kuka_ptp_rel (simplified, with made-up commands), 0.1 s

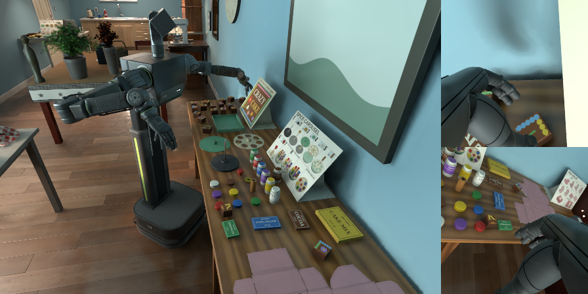R joints 125 104 -114 134 -108 71 -148, 393 -378 289, 0 0 -100, 100 0 0, 81, tips 13 -10 103, 18 89 104, 3 90 105, -11 90 102, -24 88 86. L joints -43 66 43 55 72 -45 34, 247 797 104, 21 -16 -96, -23 -97 11, 50, tips 13 -8 104, 20 -71 106, 5 -71 105, -8 -34 56, -18 -33 50. Torso joints 779. Base. Camera 1009 -1019 806, -42 74 -53, 87 50 2

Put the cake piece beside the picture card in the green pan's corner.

L: PTP_REL {A1 0.71, A2 -0.02, A3 -0.95, A4 -0.51, A5 0.18, A6 0.45, A7 -0.26}
L: GRIP(50.5)
